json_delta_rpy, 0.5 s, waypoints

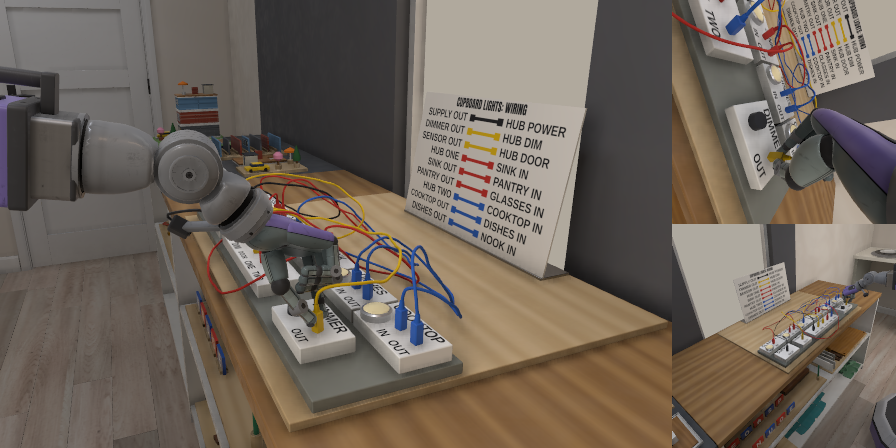R 648 -174 916, 11 -39 -91, 97 25 1, 0, tips 14 38 121, 16 60 122, 6 33 80, -8 30 72, -16 30 63. Base. Camera 358 -682 1212, 51 81 -30, 84 -54 -1

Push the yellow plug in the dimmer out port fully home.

{"arm": {"position": {"x": -2.0, "y": -0.5, "z": -6.1}, "rotation": {"roll": 0.0, "pitch": 0.1, "yaw": 0.0}, "thumb": {"thumb_x": 3.8, "thumb_y": 17.4, "thumb_z": -7.2}, "index": {"index_x": 3.0, "index_y": -19.1, "index_z": -6.0}, "middle": {"middle_x": 0.6, "middle_y": -1.6, "middle_z": -9.0}, "ring": {"ring_x": 0.2, "ring_y": -1.2, "ring_z": -7.9}, "little": {"little_x": -0.2, "little_y": 1.0, "little_z": -5.3}}, "base": {"forward": -0.2, "left": 0.1, "turn_left": 0.0}}
